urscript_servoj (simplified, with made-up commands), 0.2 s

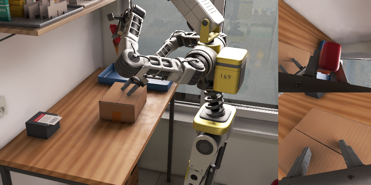R joints 80 32 -102 115 -148 39 -123, 445 48 119, 47 63 -61, 80 -60 0, 60. L joints 115 55 -73 120 85 -73 97, 453 129 449, 72 -38 -58, 13 -74 66, 22. Torso joints 487. Base. Camera -324 1486 873, 39 -82 -42, -90 -43 0
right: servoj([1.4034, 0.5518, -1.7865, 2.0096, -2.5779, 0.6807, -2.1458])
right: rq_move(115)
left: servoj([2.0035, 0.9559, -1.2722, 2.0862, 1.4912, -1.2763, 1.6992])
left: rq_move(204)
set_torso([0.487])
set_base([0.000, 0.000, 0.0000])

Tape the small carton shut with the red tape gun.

right: servoj([1.3979, 0.5381, -1.8035, 1.9945, -2.5654, 0.6927, -2.1507])
left: servoj([2.0357, 0.7596, -1.3165, 2.0106, 1.4112, -1.3096, 1.8123])
left: rq_move(255)
set_base([0.000, 0.000, 0.0001])
